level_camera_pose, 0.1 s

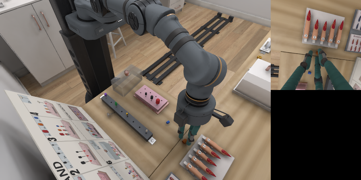R 163 552 222, 4 99 -15, 14 -16 -98, 24. Base. Camera 577, -3 78 63, 100 4 0
R541638305504599485514484402024 B500500500

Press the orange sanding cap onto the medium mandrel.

R541640305505599484514484402024
